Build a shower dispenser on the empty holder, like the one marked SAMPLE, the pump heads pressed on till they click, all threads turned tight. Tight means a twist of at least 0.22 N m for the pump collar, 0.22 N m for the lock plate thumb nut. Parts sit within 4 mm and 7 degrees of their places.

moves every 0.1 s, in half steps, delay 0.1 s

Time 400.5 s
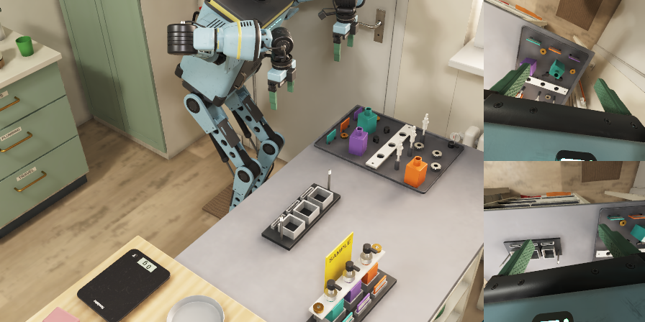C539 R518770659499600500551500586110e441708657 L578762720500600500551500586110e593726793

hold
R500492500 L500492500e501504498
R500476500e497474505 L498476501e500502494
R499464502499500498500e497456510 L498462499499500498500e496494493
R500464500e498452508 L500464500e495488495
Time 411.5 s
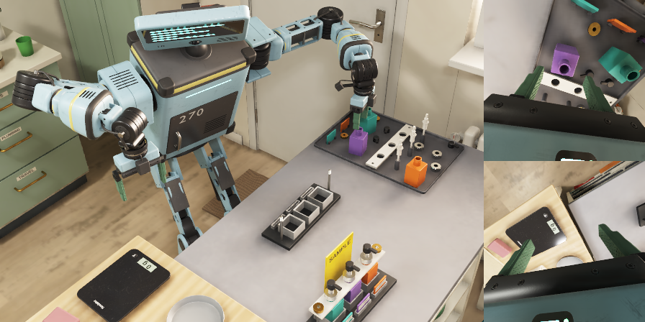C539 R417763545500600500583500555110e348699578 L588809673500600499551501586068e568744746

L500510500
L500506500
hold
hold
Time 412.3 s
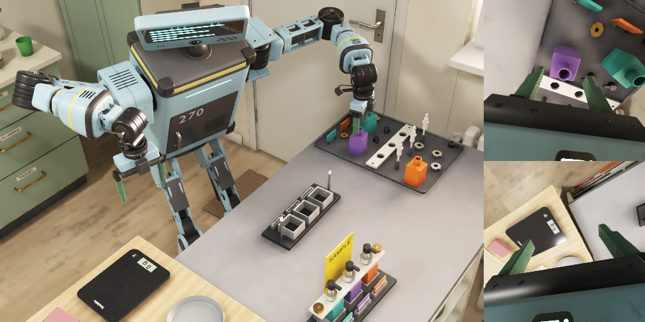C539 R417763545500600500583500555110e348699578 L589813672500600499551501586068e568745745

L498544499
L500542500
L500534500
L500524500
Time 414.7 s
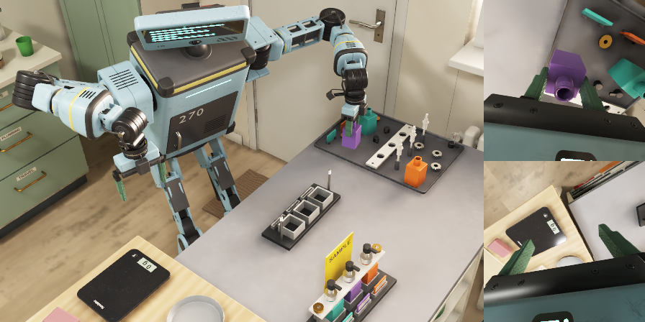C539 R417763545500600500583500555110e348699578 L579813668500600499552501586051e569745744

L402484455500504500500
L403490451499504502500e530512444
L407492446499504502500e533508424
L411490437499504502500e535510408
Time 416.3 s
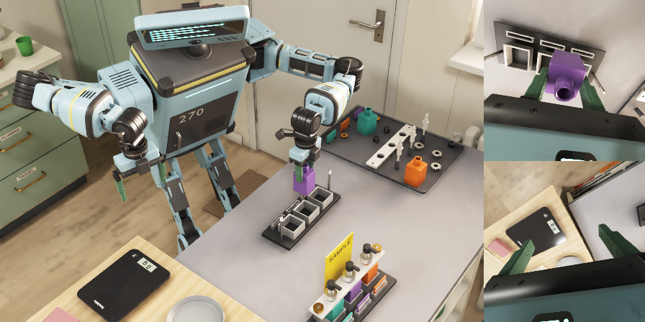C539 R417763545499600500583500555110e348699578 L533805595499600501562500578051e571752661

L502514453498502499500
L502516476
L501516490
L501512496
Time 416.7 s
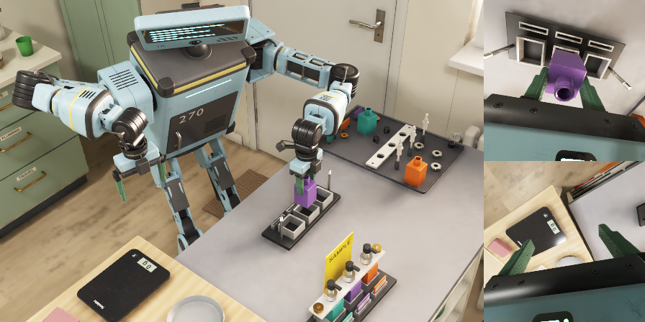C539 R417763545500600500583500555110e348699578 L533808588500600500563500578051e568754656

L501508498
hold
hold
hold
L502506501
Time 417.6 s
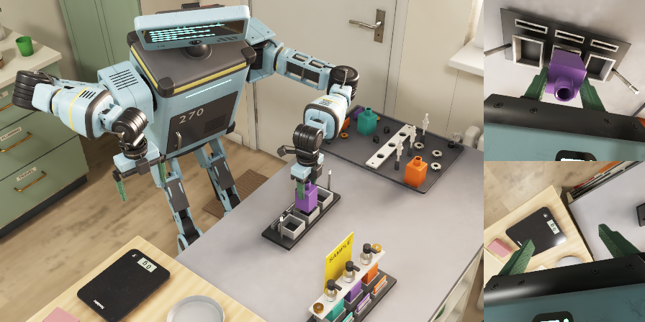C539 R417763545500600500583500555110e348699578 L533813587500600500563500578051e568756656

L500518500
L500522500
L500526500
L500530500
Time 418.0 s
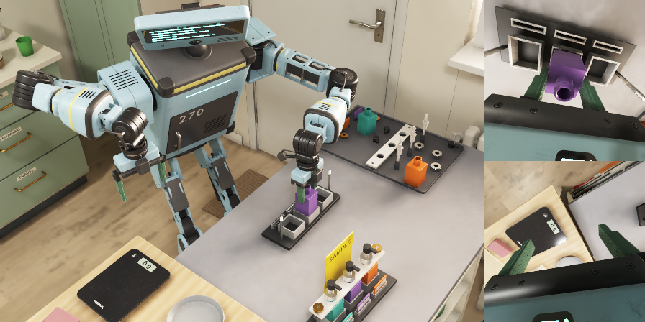C539 R417763545500600500583500555110e348699578 L534817587500600500563500578051e567758657

L500528500
L500522500
L500516500
hold
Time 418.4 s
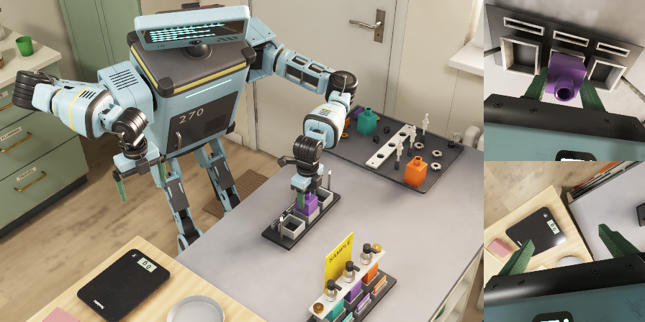C539 R417763545500600500583500555110e348699578 L534822587500600500563500578051e567761656

hold
hold
L500502500500500500511
L500500500
hold
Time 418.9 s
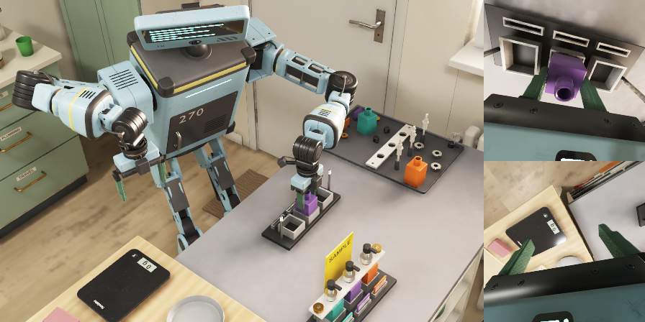C539 R417763545500600500583500555110e348699578 L534822587500600500563500578062e567761656

hold
hold
hold
L500486500
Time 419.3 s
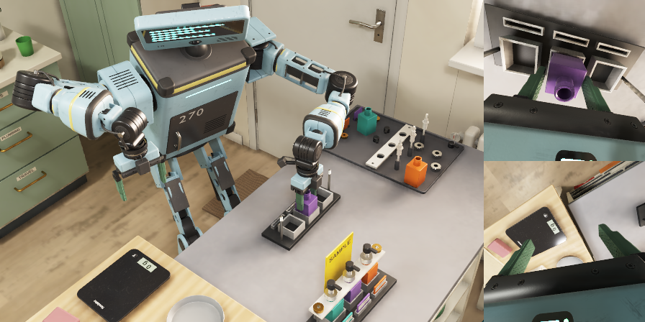C539 R417763545500600500583500555110e348699578 L534822587500600500563500578062e567761657

L502472501
L506450502500498500500
L513434506500494500500
L532434513500486500500
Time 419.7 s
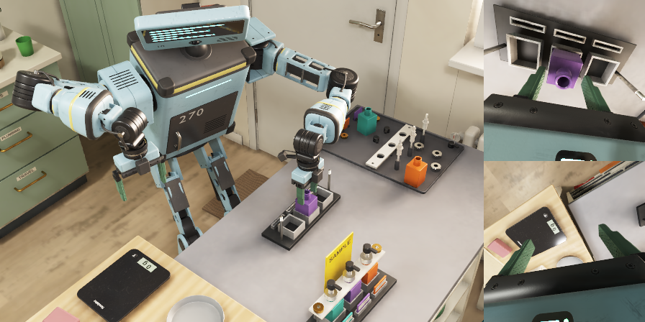C539 R417763545500600500583500555110e348699578 L535812588500600499561501579062e568756657

L556448523502476501506
L576466533502468501500
L592482537500462500500
L597496540500458500500e527490563
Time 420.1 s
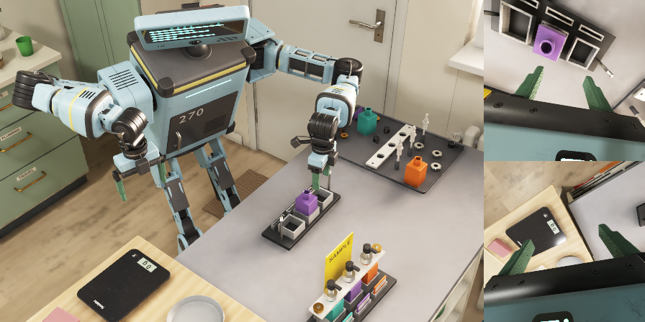C539 R417763545500600500583500555110e348699578 L550804594500600500542500591068e574752668

L597504540500458500500
L599508539500458500500
L599512539500458500500
L597510538500458500500
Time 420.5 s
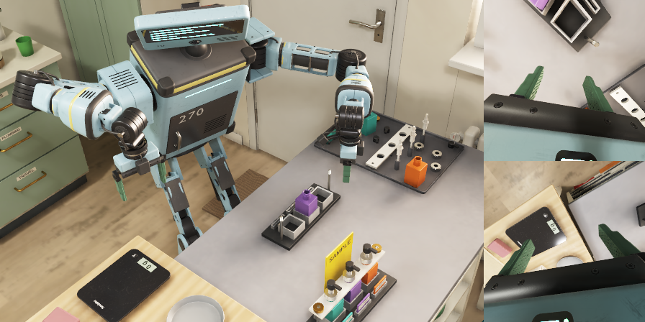C539 R417763545500600500583500555110e348699578 L572805603499600499511501599068e578752680

L597508540500458500500
L597508540501458498500
L599510541501458498500
L599510541500458500500
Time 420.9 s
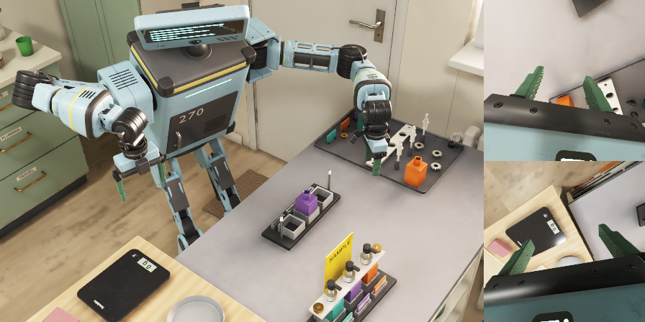C539 R417763545500600500583500555110e348699578 L593807612500600499479501598068e580752688

L597510540500458500500
L597510538500458500500
L595510538501460498500
L586508535501464498500
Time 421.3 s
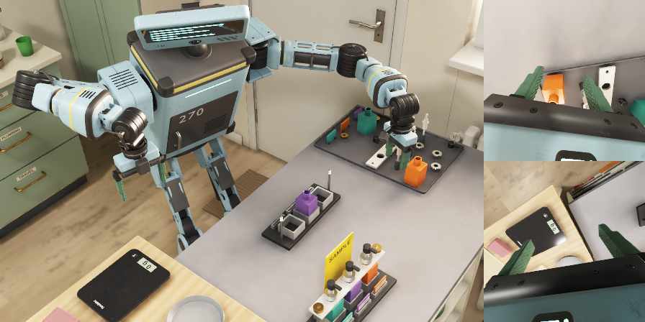C539 R417763545500600500583500555110e348699578 L615809620499600499449500586068e580753689

L575506530501468498500
L558506522500476500500
L540504515500482500500
L525502509501488498500
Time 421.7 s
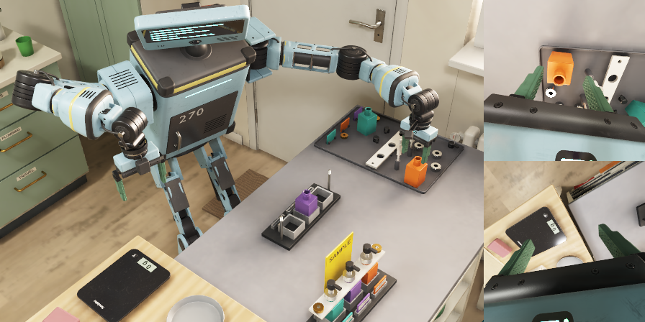C539 R417763545500600500583500555110e348699578 L628811626499600499433500575068e579753686

L517500507501494498500
L509500505500496500500
L506500502
hold
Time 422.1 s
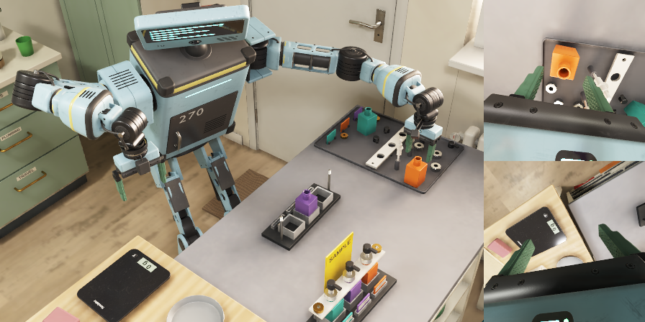C539 R417763545500600500583500555110e348699578 L630811627499600499431500572068e579753685

hold
hold
L500510500501496498500
L500520500501494498500
L500532500
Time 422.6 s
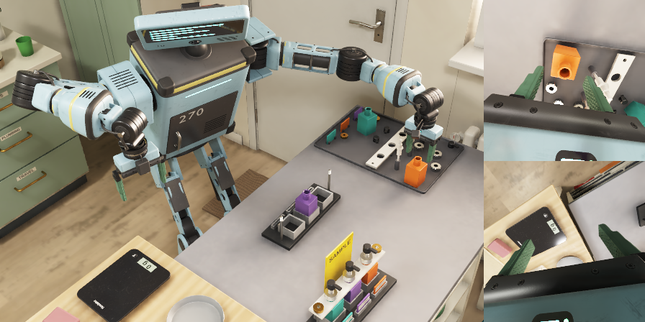C539 R417763545500600500583500555110e348699578 L630812626500600500429500571068e579754684

L500540500500496500500
L500544500
L500542500
L500534500
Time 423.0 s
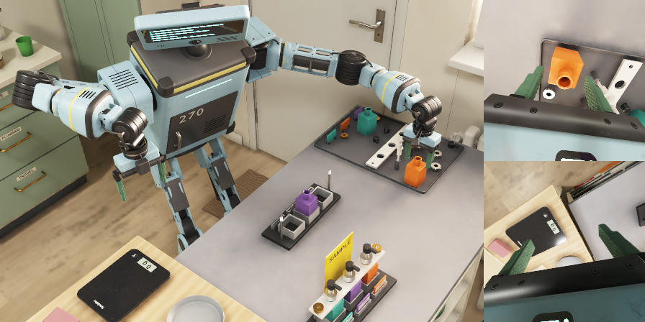C539 R417763545500600500583500555110e348699578 L630820626500600500428500569068e578758683

L500524500
L500512500
hold
hold
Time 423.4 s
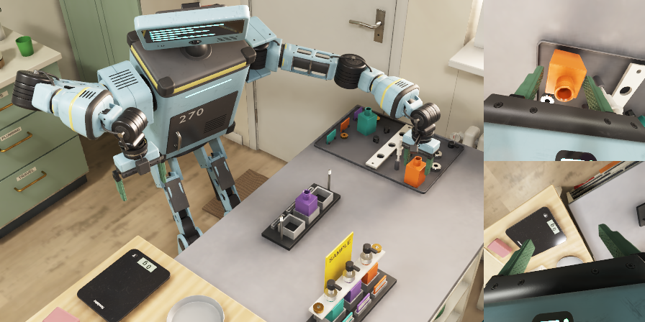C539 R417763545500600500583500555110e348699578 L630825626500600500428500569068e578759682

L500500500500500500460
L500500500500500500460
L500500500500500500460
L500500500500500500460
L500500500500500500490
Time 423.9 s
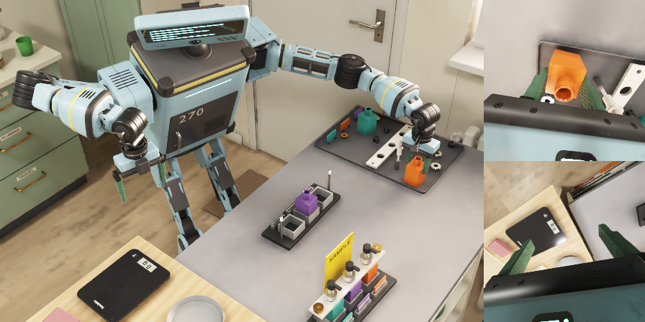C539 R417763545500600500583500555110e348699578 L630825626500600500428500569051e578759682

L500500500500500500490
L500500500500500500490
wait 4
L500488500
L497474497500502500500
L483462487500508500500e506476508
L465458474502514501500
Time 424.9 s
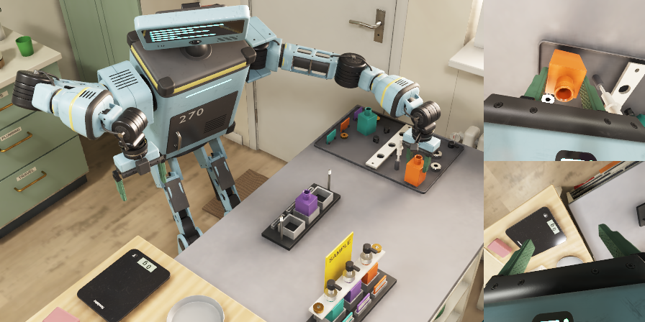C539 R417763545500600500583500555110e348699578 L630821626500600500429501570051e579756683

L444458460500524500500
L427462447500532500500
L417466440500534500500
L412468435499536502500
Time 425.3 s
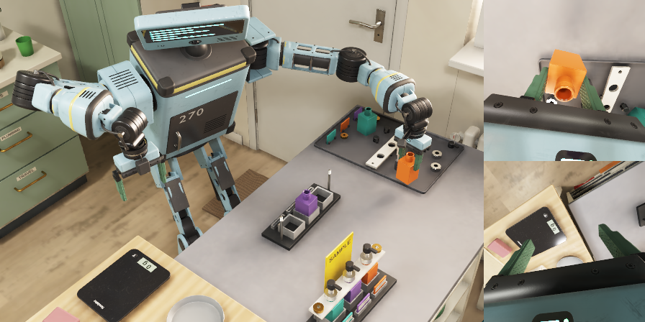C539 R417763545500600500583500555110e348699578 L619813618501600500441501581051e579754684

L411470437499538502500
L410472441499538502500
L410472443500536500500
L410470443500536500500
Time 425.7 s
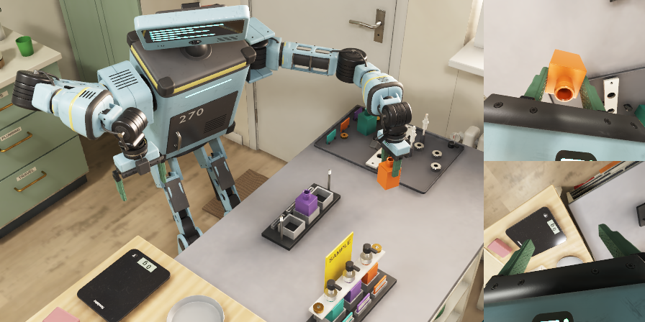C539 R417763545500600500583500555110e348699578 L597806603500600499469501595051e578751677

L407470446499538502500
L406472448499538502500
L405472452500536500500
L403470453500536500500e480482451
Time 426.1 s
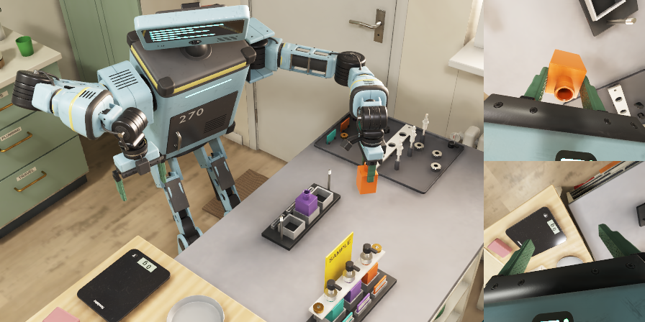C539 R417763545500600500583500555110e348699578 L577800592500600499497501600051e574749667

L402470457500538500500
L401472461500538500500
L400472463500536500500
L400472465500536500500
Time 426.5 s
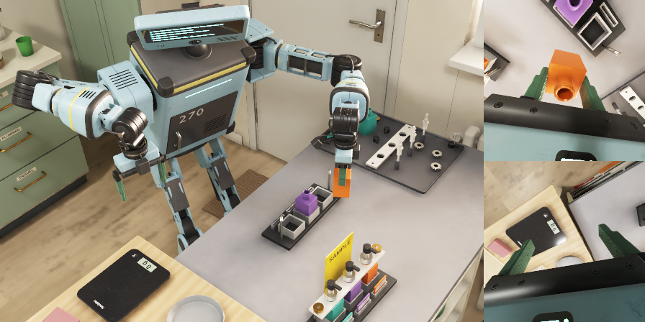C539 R417763545500600500583500555110e348699578 L555794583500600499525500597051e569746657

L397476466499538502500
L397486468501536502500
L404508470502534501500
L416532473500530500500
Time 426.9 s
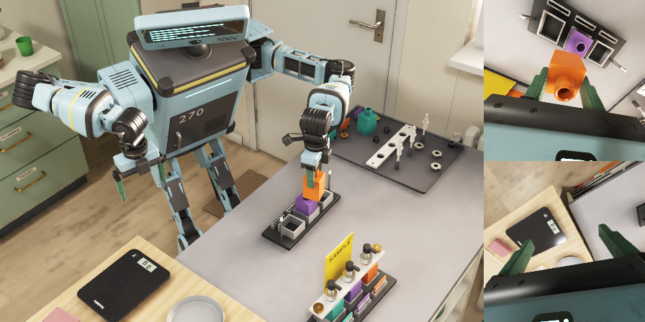C539 R417763545500600500583500555110e348699578 L533789575500600500551500586051e560745645

L439556482500522500500
L462568488500514500500
L483562495
L494546498498502501500
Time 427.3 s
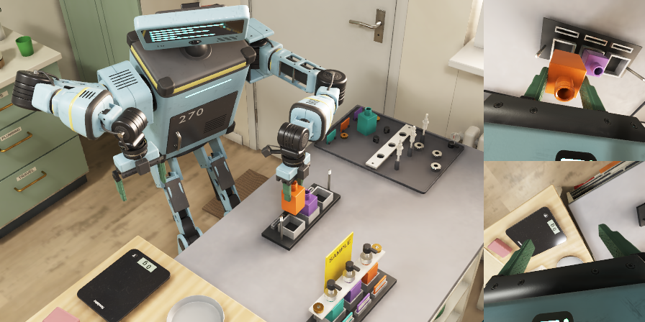C539 R417763545500600500583500555110e348699578 L521802572500600501563499578051e555751640

L500530500
L500520500
L500514500
L500508500
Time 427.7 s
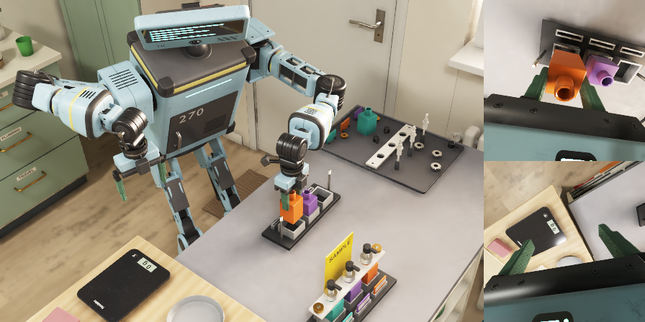C539 R417763545500600500583500555110e348699578 L520808572500600500563501577051e555754641

hold
hold
L500508500
L500518500
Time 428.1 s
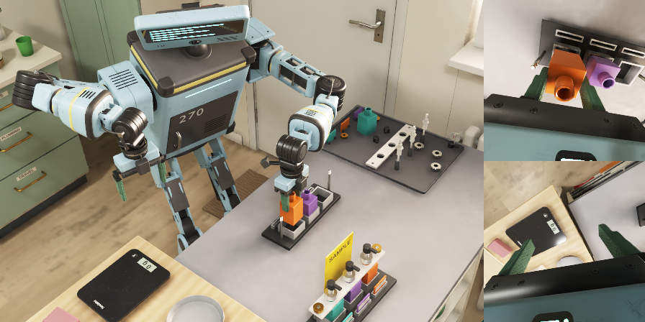C539 R417763545500600500583500555110e348699578 L520809572500600499563501578051e555755641

L500522500
L500522500
L500522500
L500524500
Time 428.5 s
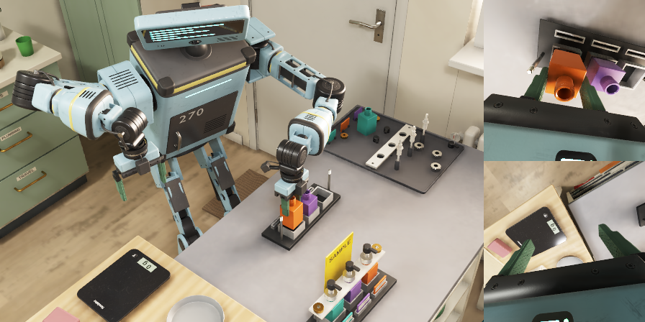C539 R417763545500600500583500555110e348699578 L520814572500600500563500577051e555757641

L500530500
L500536500
L500530500
L500518500
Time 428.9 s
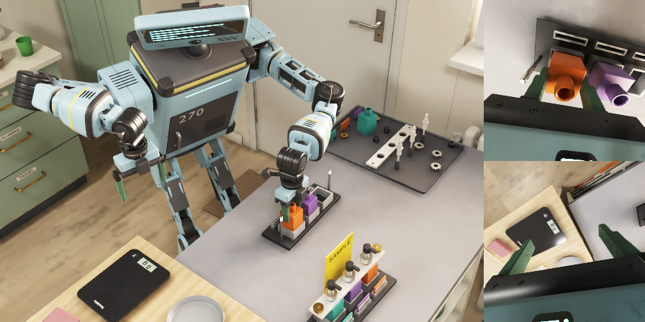C539 R417763545500600500583500555110e348699578 L521821572500600500563501578051e554761641

L500508500
hold
hold
L500500500500500500511
hold
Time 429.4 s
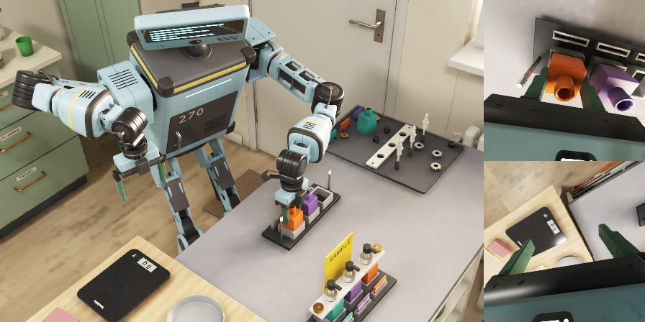C539 R417763545500600500583500555110e348699578 L521822572500600500563500578051e554761641

hold
hold
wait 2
L500486500
L500470500
